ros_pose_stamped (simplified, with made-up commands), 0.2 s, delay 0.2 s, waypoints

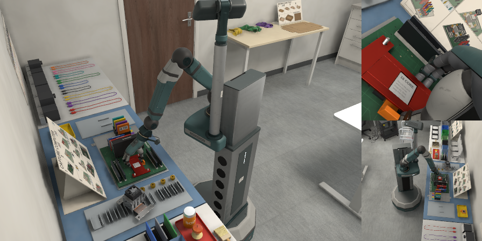R 211 486 30, 3 -1 -100, 28 96 0, 50, tips 16 13 124, 24 78 125, 7 78 125. Base. Camera -748 1117 1064, 58 -59 -57, -72 -70 -1
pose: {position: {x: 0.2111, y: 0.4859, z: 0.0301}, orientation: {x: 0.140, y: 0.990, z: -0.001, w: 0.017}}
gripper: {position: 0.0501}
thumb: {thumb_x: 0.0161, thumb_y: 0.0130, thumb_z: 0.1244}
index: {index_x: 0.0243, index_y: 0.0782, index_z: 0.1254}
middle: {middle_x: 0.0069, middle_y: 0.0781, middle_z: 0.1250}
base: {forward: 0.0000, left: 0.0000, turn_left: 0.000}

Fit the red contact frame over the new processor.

pose: {position: {x: 0.2110, y: 0.4859, z: 0.0302}, orientation: {x: 0.143, y: 0.990, z: -0.004, w: 0.014}}
gripper: {position: 0.0746}
thumb: {thumb_x: 0.0159, thumb_y: 0.0010, thumb_z: 0.1246}
index: {index_x: 0.0244, index_y: 0.0911, index_z: 0.1256}
middle: {middle_x: 0.0068, middle_y: 0.0911, middle_z: 0.1253}
